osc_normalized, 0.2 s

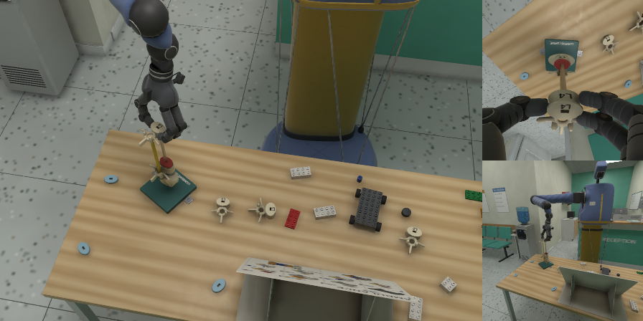R 531 -546 293, 26 -15 -95, 63 77 5, 38, tips 0 -30 158, 15 30 160, -15 30 160. Base. Camera 1376 -249 1415, -56 -5 -83, -6 100 -1

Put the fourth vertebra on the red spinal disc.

[0.000, 0.004, -0.033, 0.000, 0.000, 0.000, 0.70, 0.000, 0.000, 0.000, 0.000, 0.000, 0.000, 0.000, 0.000, 0.000, 0.000, 0.000, 0.000]
